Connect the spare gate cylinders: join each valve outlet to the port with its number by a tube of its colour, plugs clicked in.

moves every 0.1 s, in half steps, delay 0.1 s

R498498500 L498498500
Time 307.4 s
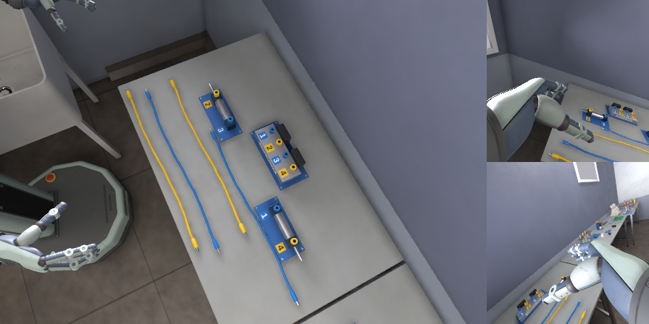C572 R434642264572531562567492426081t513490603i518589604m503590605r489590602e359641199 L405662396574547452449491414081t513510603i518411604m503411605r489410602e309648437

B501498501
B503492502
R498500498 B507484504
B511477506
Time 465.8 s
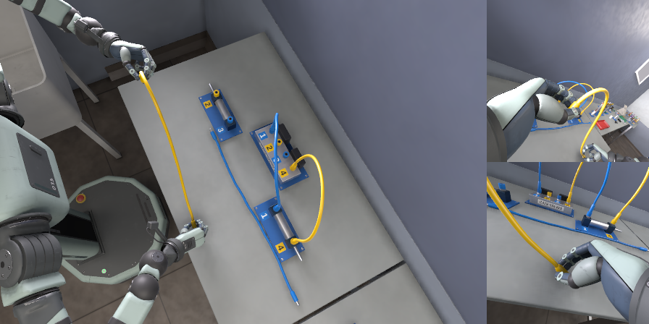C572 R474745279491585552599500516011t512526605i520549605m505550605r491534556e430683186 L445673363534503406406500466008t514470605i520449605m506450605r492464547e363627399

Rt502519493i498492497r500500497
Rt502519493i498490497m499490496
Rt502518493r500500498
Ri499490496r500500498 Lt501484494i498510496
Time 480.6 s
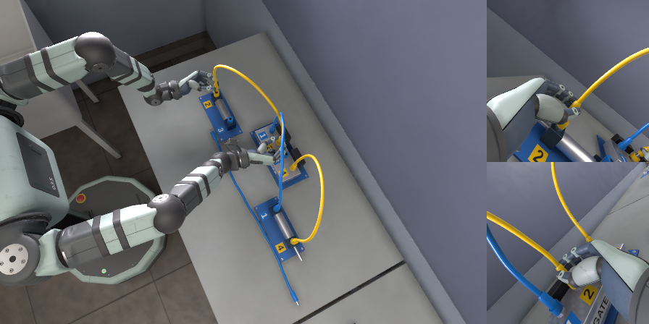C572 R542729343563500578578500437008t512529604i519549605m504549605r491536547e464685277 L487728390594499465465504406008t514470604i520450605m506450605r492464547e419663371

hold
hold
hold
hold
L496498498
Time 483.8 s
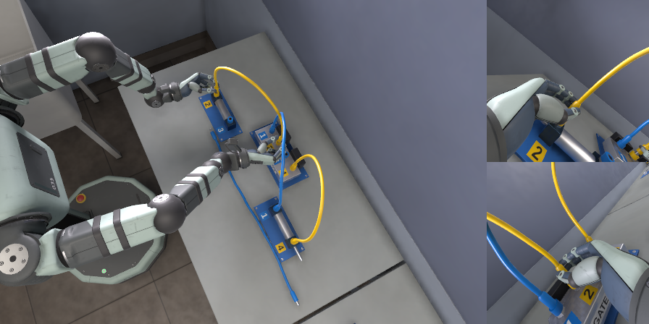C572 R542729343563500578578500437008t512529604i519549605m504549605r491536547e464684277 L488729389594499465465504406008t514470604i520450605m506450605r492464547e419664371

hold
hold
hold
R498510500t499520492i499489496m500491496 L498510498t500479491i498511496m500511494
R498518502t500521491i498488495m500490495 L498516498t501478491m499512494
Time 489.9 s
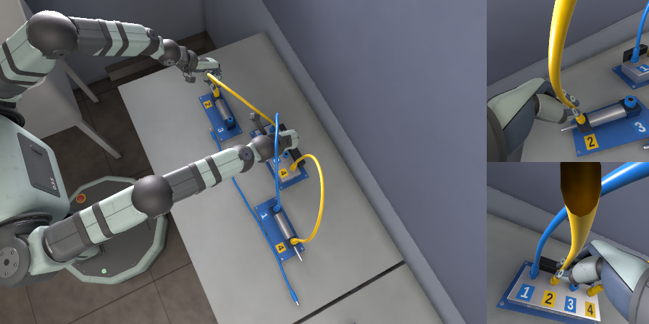C572 R543723343493591540598500517002t512528606i521541605m506545607r492533555e460664283 L489724389526592469423500436002t512471605i521459605m505455607r492466555e409637361

Rt501516495i498494498m499492496 Lr500500498
Rt501513496i498495498m498493496 Lm500506497r500500498
R496504498r500501499 L498502502
R496508498 L496506502r500499498
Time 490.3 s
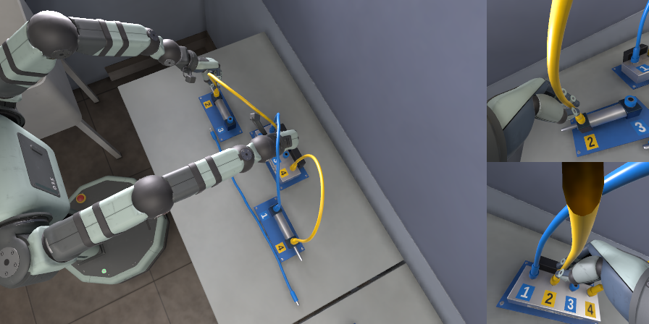C572 R543723343493591540598500517001t513529606i521541605m506546607r492533552e460664283 L489724389526592469423500436000t512470605i521460605m505455606r492466552e409637361

R498512496 L496512502
R498520496 L494518502
R496526496 L496522500
R496534498 L496528498r500500501
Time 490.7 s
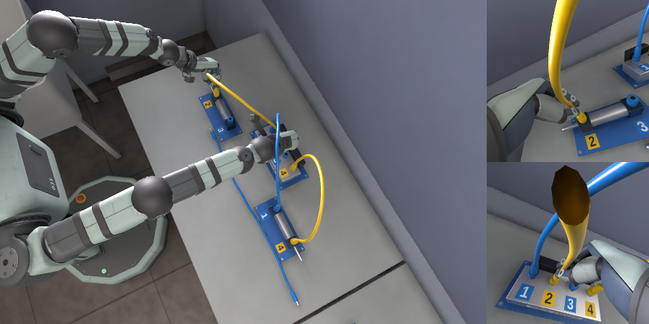C572 R543724342494591541598499517001t513530606i520541605m505546606r492534552e460665282 L489725390527591470423501436000t512470605i521460605m505454606r492465551e409637362

R496540498 L496534498
R496544498 L496538496
R496546500m500493497 L496538496498500504500
R496544500496500506500
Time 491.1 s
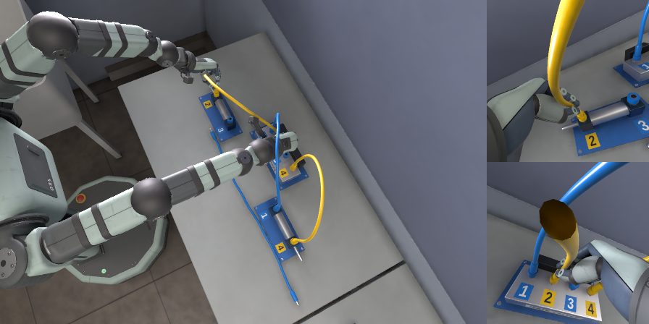C572 R543725342495591541598497517001t513530605i520541605m505546606r492534552e461666282 L488726390528591470423503436000t514469604i522460605m505453607r492465552e410638362

hold
hold
R494540502 L500538492
R494542502 L501540490
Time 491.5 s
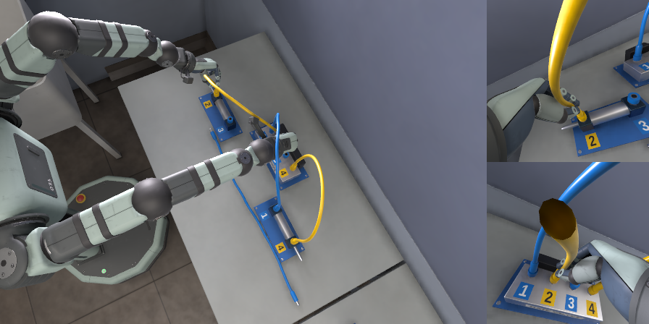C572 R543726342495591541599498517001t513530605i521541605m505546606r492534552e461667283 L488726390529591470424503436000t514468604i522460605m505453607r492465552e410639363

R494542504 L501540488
hold
R492542502
R492538502 L500530494
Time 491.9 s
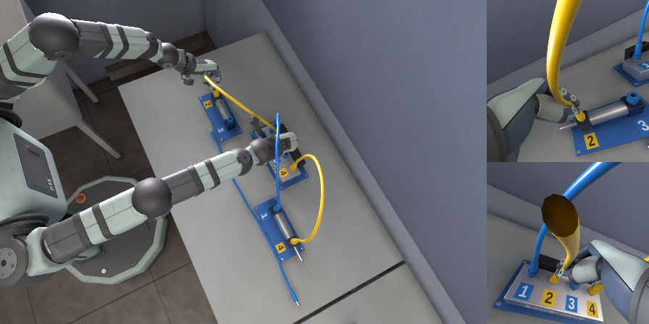C572 R543726342495591541599497517001t513530605i521541605m505546606r492534552e461668283 L488727390529591470424503435000t514468604i522459605m505453607r492465552e411639362

R494524502 L500516496
R496508502 L502502498
R496502500 L502494498
R494498500 L500490498t500491498
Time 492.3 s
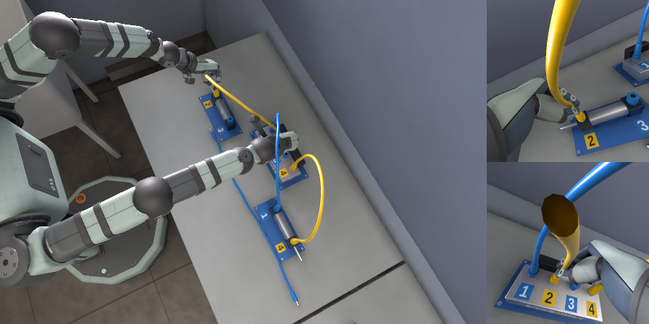C572 R543725342493591540599499517001t513530605i521541605m505546607r492534552e461667283 L489727390526591469423501436000t514469604i522460605m505453607r492465552e410639362

R494498498
Li497505498
hold
hold
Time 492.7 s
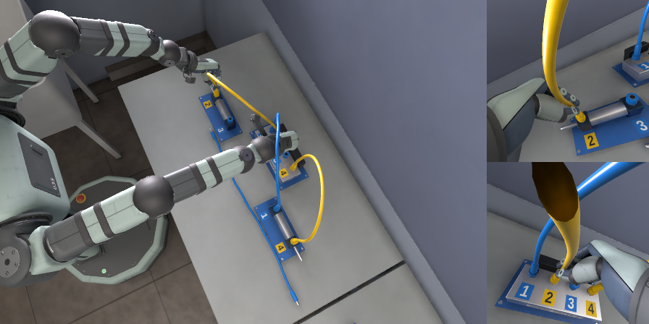C572 R543725342493591540599500517001t513530605i521541605m505546607r492534552e460665283 L489726390526591469423500436000t513468605i522459605m505454607r492465552e409638362

hold
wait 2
R496500498 L498498500
R496498496t500510497i499498499m500496497r500500501 Lt500494498i498503499m500504497r500501501
R497494490t500501499i500507501m500503499r500500502 L494496506t500502499i500495500m500497498r500501502
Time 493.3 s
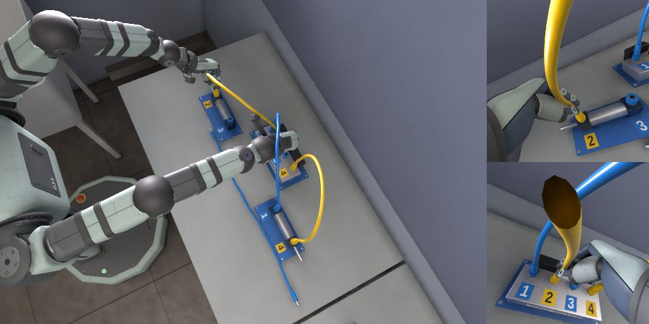C572 R543725342493591540599500517001t513530605i521541605m505546607r492534552e460664283 L489726390526591469423500436000t513468605i522459605m505454607r492465552e409637362

R499490482t500493499i500512500m500510499r500499503 L485492511t500509500i499487501m500490499r500501503
R500484466t500491499i500517501m500511499r500499503 L473484520t500510500i500484500m500489499r500500503
R495480454i499516498m500509499 L460480526i499485499m500491500
R480482461i499511498r500500501 L457488507i498492499m500496500
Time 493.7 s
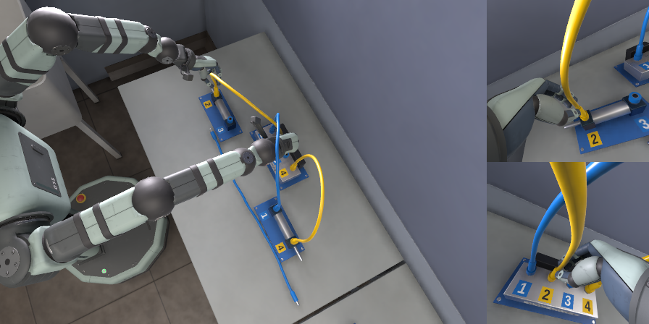C572 R543724339492592540599501517014t513526605i521551606m505554605r492534555e461661280 L486724392526591469423500436015t513475605i521448606m505446605r492466555e408635363

R466492472i499503499 L457496489i499498500
R449498475i500499500 L447502477
R434498470i500497501 L436502468i500502500
R424496465 L426500464
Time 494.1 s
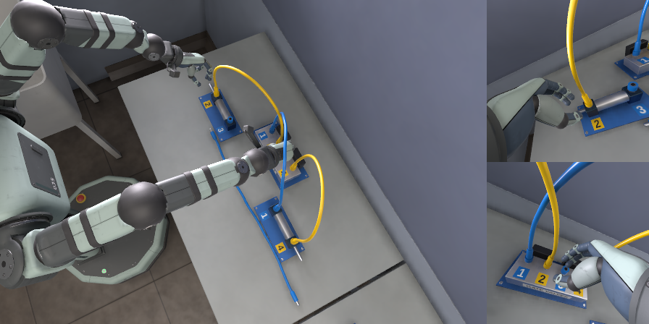C572 R536722332493591540599500517025t513521604i520560605m505558605r492534556e458649275 L477723391526591469424500436025t513479605i520441605m505442605r492466556e404630362

R422496461 L422498463
R422498461 L422500463e466468496
R430500466 L428500466e468472502
R453500479 L453500477
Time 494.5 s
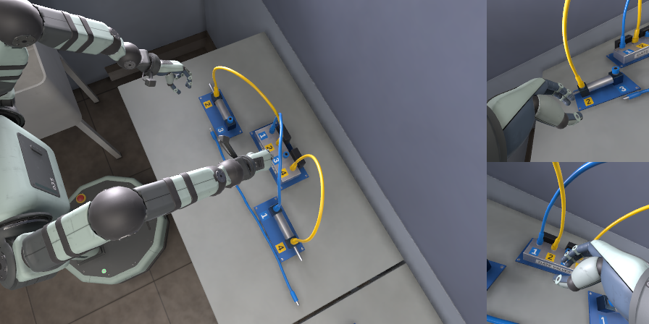C572 R520721324493591540599500517025t513520604i520558606m505558605r492534556e452635269 L461723384527591469424501435024t513479605i520442605m505442605r492466556e397623358

hold
L500502500
hold
hold
